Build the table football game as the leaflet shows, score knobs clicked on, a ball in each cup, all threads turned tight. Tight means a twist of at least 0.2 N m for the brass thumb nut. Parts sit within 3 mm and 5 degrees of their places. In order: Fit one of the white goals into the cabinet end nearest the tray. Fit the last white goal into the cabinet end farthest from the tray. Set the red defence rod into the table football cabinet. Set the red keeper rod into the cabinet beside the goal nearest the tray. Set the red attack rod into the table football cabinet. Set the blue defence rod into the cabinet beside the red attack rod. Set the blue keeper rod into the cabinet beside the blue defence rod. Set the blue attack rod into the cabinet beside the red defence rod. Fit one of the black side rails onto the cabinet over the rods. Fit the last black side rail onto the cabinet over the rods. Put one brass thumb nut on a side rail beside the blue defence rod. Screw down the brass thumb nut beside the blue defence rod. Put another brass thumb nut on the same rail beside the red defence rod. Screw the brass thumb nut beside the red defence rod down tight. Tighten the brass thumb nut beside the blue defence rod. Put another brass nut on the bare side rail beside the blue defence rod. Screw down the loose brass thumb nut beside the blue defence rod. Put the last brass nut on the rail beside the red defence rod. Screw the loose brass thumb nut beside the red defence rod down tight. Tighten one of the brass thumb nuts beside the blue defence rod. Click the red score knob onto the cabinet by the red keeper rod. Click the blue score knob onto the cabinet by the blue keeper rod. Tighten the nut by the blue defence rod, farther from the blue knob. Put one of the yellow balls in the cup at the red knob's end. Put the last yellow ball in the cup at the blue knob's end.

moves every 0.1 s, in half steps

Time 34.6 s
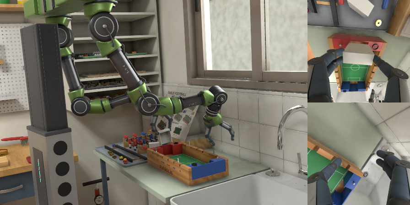C507 R578607665538592512589467469083t500449646i512550647m488550647e489551630 L507602719512599493588493547064t500540645i512459647m488459647e399558708

L497508505
L498510504
L497508503
L496506501500500500500
L494504502
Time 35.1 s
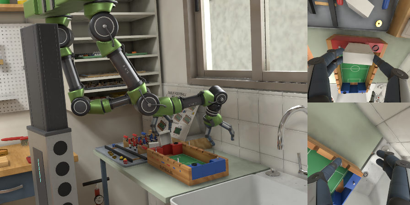C507 R578607665538592512589467469083t500449646i512550647m488550647e489551630 L507604720512599493588493547064t500540645i512459647m488459647e399559708

L496502501501500502500
L497502500501500504500
L502504496504500507500
L505508496506500510500
L506510495508502512500
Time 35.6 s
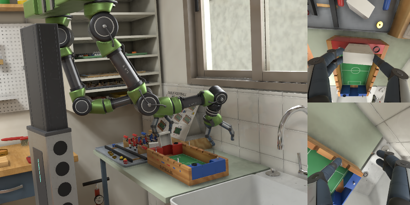C507 R578607665538592512589466469083t500449646i512550647m488550647e489551630 L507605720507600495588496547064t500540645i512459647m488459647e401558708

L508508494508502512500
L506508495506500510500
L505508496506500510500
L505506496505500509500
hold
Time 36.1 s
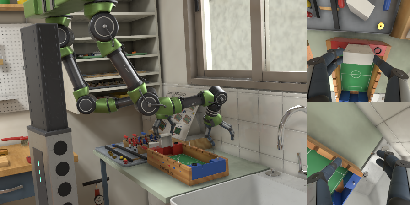C507 R578607665538592512589467469083t500449646i512550647m488550647e489551630 L509607719499600500589501546064t500540645i512459647m488459647e407557708

hold
L497500500
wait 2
L497510500
L497520500
L497534500
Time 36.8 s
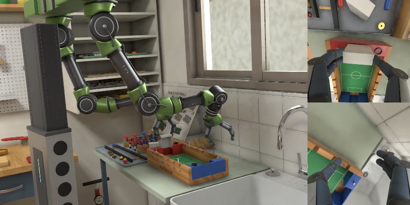C507 R578607665538592512589467469083t500449646i512550647m488550647e489551630 L509609718499600500589501546064t500540645i512459647m488459647e408556708

L497542500
L497544500
L498540501
L497528500
L496518501
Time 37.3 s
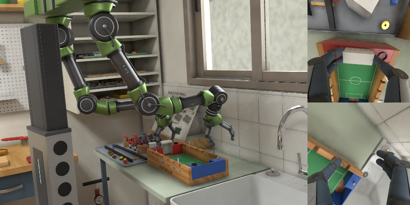C507 R578607665538592512589467469083t500449646i512550647m488550647e489551630 L509618718499600500589501546064t500540645i512459647m488459647e408556708

L496508501
hold
hold
R496494501502496490500 Lt500483498i500515498m500515498
R490492503504490483500 Lt500494500i500505500m500505500
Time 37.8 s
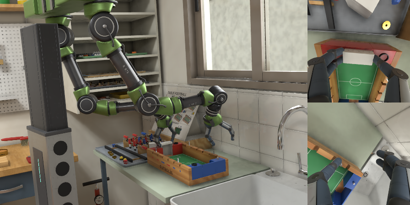C507 R579607665539591512589466469083t500449646i512550647m488550647e488551630 L509619718499600500589501546064t500540645i512458647m488458647e408556708

R476492515504476480500 L497498500t500501500i500499500m500499500
R462492530501460483500 L497496500t500502500i500498500m500498500
R450492543499444483500 L497482500t500503500i500497500m500497500
R443490551496434480500 L496466501t500504500i500496500m500496500
R436490555495430478500 L484454506500494500500t500508500i500493500m500493500
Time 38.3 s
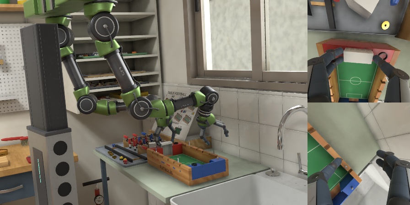C507 R571605672546585526588453496083t500449646i512550647m488550647e479555630 L509617718499600500589501546071t500544645i512455647m488455647e408556708

R433490557495428478500 L465452514500486500500t500495500i500504500m500504500
R430490560493428480500 L434456527500474500500t500488500i500512500m500512500
R430490563489428481500 L408464540500464500500t500488500i500511500m500512500
R427492565486428483500 L387476549500454500500t500488500i500512500m500512500
R427494568484430485500 L377484553500450500500t500489500i500512500m500512500
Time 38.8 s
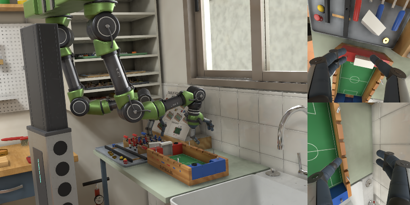C507 R557603685539581544569443544083t500449646i512550647m488550647e470557630 L495608724499600500578501563053t500534645i512464647m488464647e396559708

R427498568483430486500 L374490555500448500500t500495500i500512500m500511500
R428498569481430487500 L374492555500448500500t500495500i500506500m500506500
R431500567478430487500 L374494555500448500500i500502499m500502499
R432500566477430488500 L371498555501448502500t500490498i500505498m500506498
R433502563477430488500 L371500555501448502500t500498499i500503499m500503499
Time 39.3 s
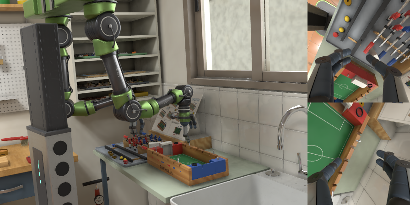C507 R541603700522585548530447579083t500449646i512550647m488550647e467557634 L468607736500600499548501588033t500525645i512475646m488475646e375560706

R433502563477430488500 L371500555501448502500t500494498i500507499m500506499
R436504560475430490500 L372500554501448502500t500504501i500499501m500499501
R439506558474430491500 L375500551501448502500m500498501
R443506557472432492500 L386500548501452502500
R443506557472432495500 L400498540501458502500
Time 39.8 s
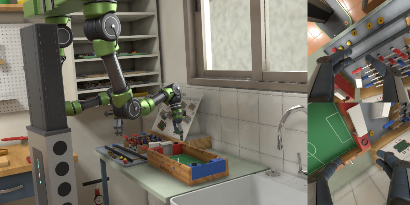C507 R527605713506592538481463591083t500449646i512550647m488550647e466556641 L441607748501600499511501599032t500525645i512476646m488476646e359557698

R445506555472432495500 L425500530501470502500
R446506554471432496500 L449500520501480502500
R448506553469432498500 L472500511503488500500
R446506551469432500500
R445506552469432500500
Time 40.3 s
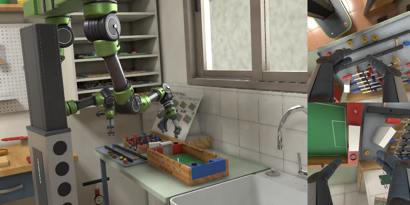C507 R516607724493599516436484575083t500449646i512550647m488550647e467552653 L430607753501600500495500600033t500526645i512476647m488476646e356556692

R443506554470432502500 L499498498
R442506555473432499500
R442508555477430498500
R440510556485428495500
R439514555492428494500
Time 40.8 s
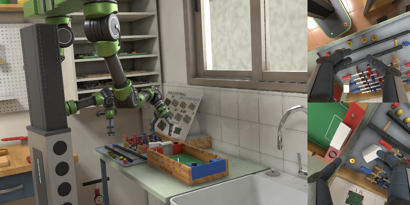C507 R503609736493599491406496535083t500449646i512550647m488550647e464547665 L430607753500600500495500600033t500526645i512476647m488476646e356556693

R439522552498432494500
R445530544500440494500
R462532530503458497500
R480530514503478497500
R494520505503492500500
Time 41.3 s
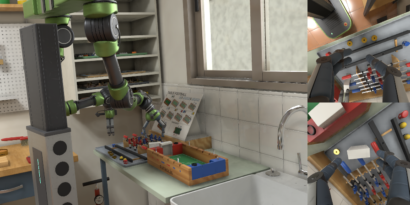C507 R493615745500599489400500496083t500449646i512550647m488550647e458547667 L430607753500600500495500600033t500526645i512476647m488476646e356556693

hold
hold
hold
R499500496
hold
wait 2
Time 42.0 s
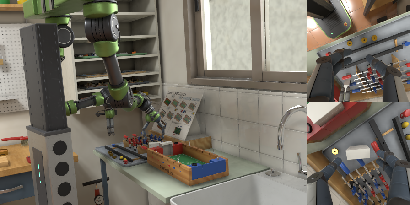C507 R493616745500599489400499495083t500449646i512550647m488550647e458547667 L430607753500600500495500600033t500526645i512476647m488476646e356556693

hold
hold
R500498497 L502498496
hold
R502498496 L502500496
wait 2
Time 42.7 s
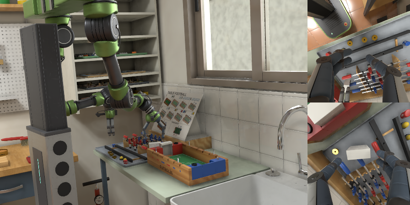C507 R494616745500599489400499495083t500449646i512550647m488550647e459547666 L431607753500600500495500600033t500526645i512476647m488476646e356556693

L500498497
hold
R499504496
R500512494
R502524493
R503536492
R502540493
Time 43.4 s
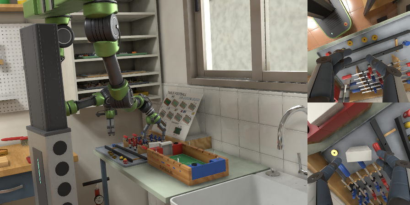C507 R494620745500599489400499495083t500449646i512550647m488550647e459547667 L431607753500600500495500600033t500526645i512476647m488476646e356556693

R500536494
R500524497502500499500
hold
hold
hold
Rt500507500i500493500m500493500
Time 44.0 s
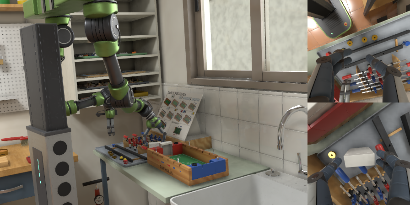C507 R494625744500599490400500495083t500449646i512550647m488550647e459547667 L431607753500600500495500600033t500526645i512476647m488476646e356556693

Rt500512500i500488500m500488500
Rt500512500i500488500m500488500
Rt500502500i500498500m500498500
Rt500509499i500494499m500494499
Rt500518497i500488498m500488498
Rt500523496i500483498m500483498
hold
Rt500523495i500481497m500481497
hold
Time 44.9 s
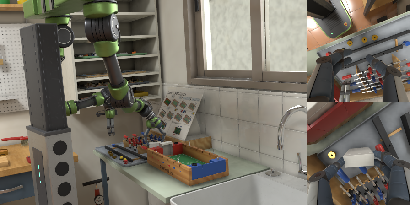C507 R494625744500599490400500495064t500460645i512541646m488541646e459547667 L431607753500600500495500600033t500526645i512476647m488476646e356556693

hold
R499482496
R500462497
R500432497
R500408497
R500384494500502500500
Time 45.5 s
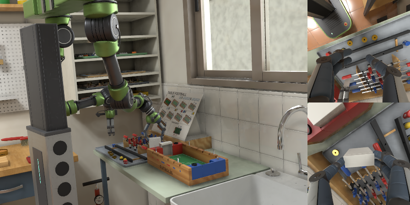C507 R494616744501600490400500495064t500460645i512541646m488541646e458548665 L431607753500600500495500600033t500526645i512476647m488476646e356556693

R502372490
R505370485500506500500
R510378478500508500500
R515404469500514500500
R520434459501518502500
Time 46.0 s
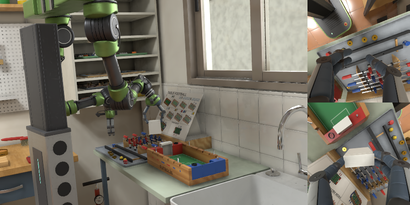C507 R496590741500600491400500500064t500460645i512541646m488541646e459549663 L431607753500600500495500600033t500526645i512476647m488476646e356556693

R530464440504526502500
R540484421510534499500
R552496398520542496500
R559498384529550494500
R562500376536556493500
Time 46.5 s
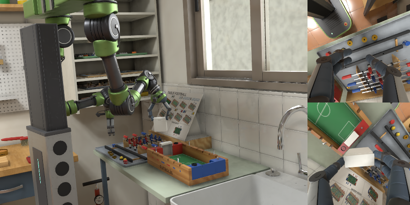C507 R505585725500600502403500526064t500460645i512541646m488541646e460554650 L431607753500600500495500600033t500526645i512476647m488476646e356556693

R562500376538560492500 L499498496
R559500381538564492500
R556500389536566493500
R547500402535568494500
R542500411533568496500
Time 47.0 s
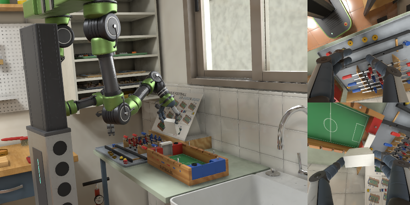C507 R518585700512595527426490566064t500460645i512541646m488541646e455560629 L431607752500600500495500600033t500526645i512476647m488476646e356556693

R537500423531568497500
R532500430533568498500
R527500440534568497500
R523500446536566499500
R519500452537566500500
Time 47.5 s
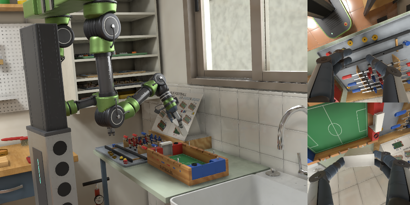C507 R526585686531586540466471589064t500460645i512541646m488541646e448560619 L431607753500600500495500600033t500526645i512476647m488476646e356556693

R518500456537566503500
R516500463536566506500
R514500467538566507500
R512500468539564512500
R514500467539564514500
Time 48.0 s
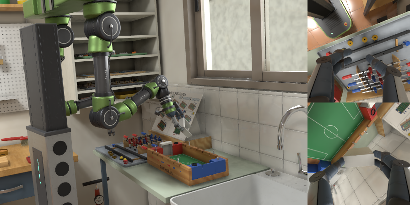C507 R530585678548576543512445583064t500460645i512541646m488541646e443560615 L431607752500600500495500600033t500526645i512476647m488476646e356556693

R515498466540564516500
R517500464538564517500
R517500462537562519500
R519500460537562519500
R520498459537564519500
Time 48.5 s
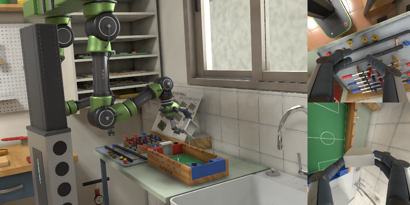C507 R534585671559571539553430549064t500460645i512541646m488541646e441560615 L431607752500600500495500600033t500526645i512476647m488476646e356556693

R520498459537564519500
R519498460537564521500
R519498463535564523500
R520498465534564524500
R518498466532564525500
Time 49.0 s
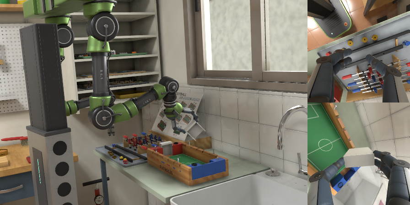C507 R539585662563572528575434498064t500460645i512541646m488541646e441560616 L431607752500600500495500600033t500526645i512476647m488476646e356556693

R517498467532564525500
R515498469531564527500
R515498471529564528500
R515498474526564528500
R513498476525566529500
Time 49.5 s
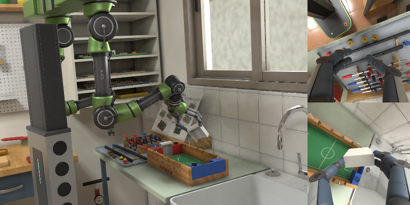C507 R543585656558580515573456448064t500460645i512541646m488541646e444560618 L431607752500600500495500600033t500526645i512476647m488476646e356556693

R513498476523566530500
R513496476522566531500
R515496477519566531500
R513498476518568530500
R516498476516568531500
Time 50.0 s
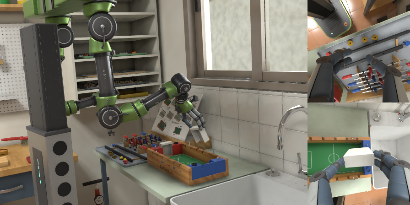C507 R546585651543590503545481413064t500460645i512541646m488541646e450560620 L431607752500600500495500600033t500526645i512476647m488476646e356556693

R515498474515568530500
R515496474513568531500
R514498473512568529500
R515496474510570531500
R515498474508570530500
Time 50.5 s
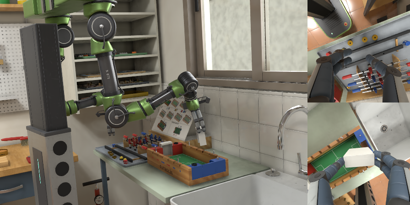C507 R549585645520598496498496400064t500460645i512541646m488541646e457560621 L431607752500600500495500600033t500526645i512476647m488476646e356556693

R516496473505570530500
R516498473502570527500
R515498471502572524500
R515498471501574517500
R514498470502574509500
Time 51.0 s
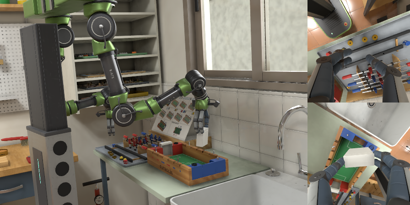C507 R553585639497600494448493415064t500460645i512541646m488541646e465559621 L431607752500600500495500600033t500526645i512476647m488476646e356556693

R512498471500572503500
R512502474500566500500
R509518479500554500500
R507538484500540500500
R504564489500526500500
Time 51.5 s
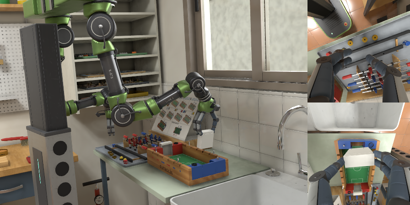C507 R555588634493600497416492447064t500460645i512541646m488541646e463559621 L431607752500600500495500600033t500526645i512476647m488476646e356556693

R500576494500516500500
R497570497
R496550498
R496528498
hold
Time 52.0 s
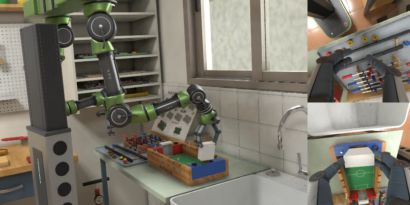C507 R556601633492600498412492453064t500460645i512541646m488541646e460560620 L431607752500600500495500600033t500526645i512476647m488476646e356556693

hold
hold
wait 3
R496498501
hold
hold
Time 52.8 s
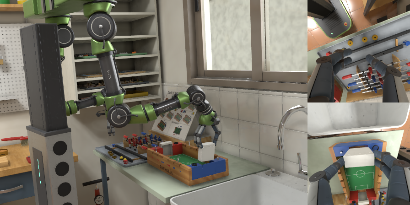C507 R555602633492600498412492453064t500460645i512541646m488541646e459560620 L431607752500600500495500600033t500526645i512476647m488476646e356556693

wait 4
R499500498
R500504494
R500506494
R500508494
R500508497498500501500
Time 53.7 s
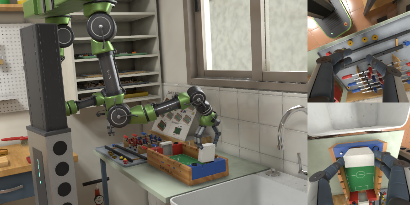C507 R556603633492600498412492453064t500460645i512541646m488541646e460560620 L431607752500600500495500600033t500526645i512476647m488476646e356556693

hold
R499502498
R497502500500500497500
R496504501498502494500
R491506502495502491500
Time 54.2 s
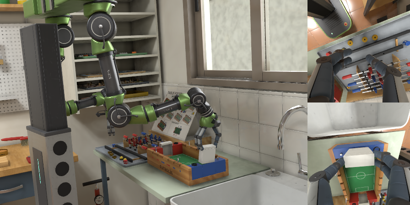C507 R556604633493600497412492453064t500460645i512541646m488541646e459560620 L431607752500600500495500600033t500526645i512476647m488476646e356556693

R488506505494500490500
R487508506492500488500
R488508505494500487500
R488510505494500487500
R490508503494500490500
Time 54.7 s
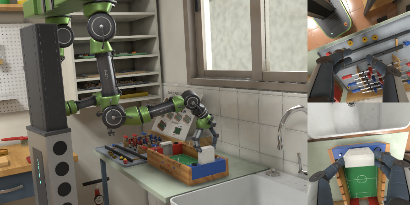C507 R554606634502600492411498454064t500460645i512541646m488541646e453560620 L431607752500600500495500600033t500526645i512476647m488476646e356556693

R491506502496500493500
hold
hold
hold
R497510500
